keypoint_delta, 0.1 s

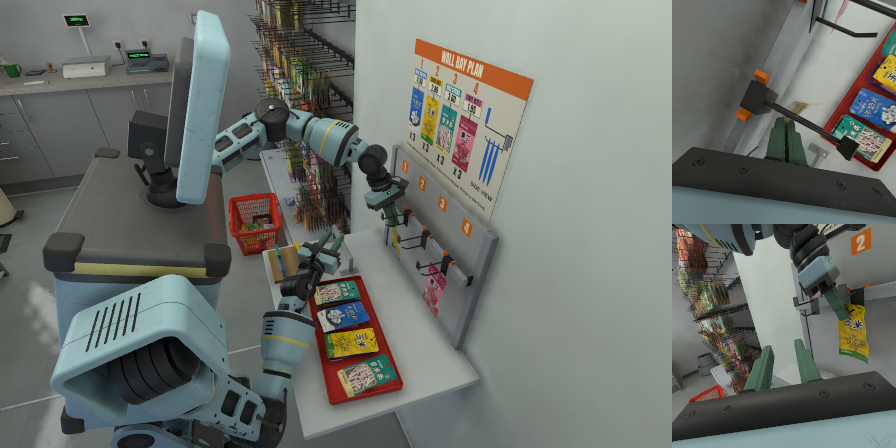R -5 654 825, 45 -11 88, 89 -1 -46, 30. L 175 644 881, 35 92 -17, -82 22 -52, 2. Base. Camera 1674, 0 59 80, 100 0 0

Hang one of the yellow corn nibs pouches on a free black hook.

R500500500 L500501500506498504498499499 B500500500
